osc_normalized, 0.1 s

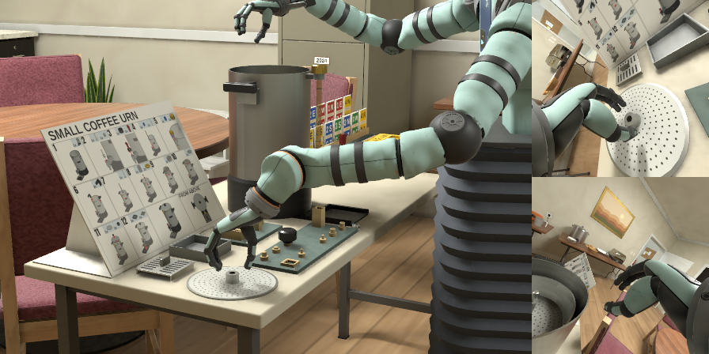R 617 -185 402, 23 50 -84, 73 48 48, 32, tips 13 17 105, 20 61 105, 6 61 105. L 556 425 38, 0 0 -100, -99 -11 0, 39, tips 13 -13 104, 20 -65 105, 6 -65 105. Base. Camera 311 1824 548, 13 -96 -24, -99 -13 0

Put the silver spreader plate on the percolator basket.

[0.000, 0.000, 0.000, 0.000, 0.000, 0.000, 0.21, 0.000, 0.000, 0.000, 0.000, 0.000, 0.000, 0.000, 0.000, 0.000, 0.000, 0.001, -0.042, 0.000, 0.000, 0.000, 0.04, 0.000, 0.000, 0.000, 0.000, 0.000, 0.000, 0.000, 0.000, 0.000, 0.000, 0.000, 0.000]
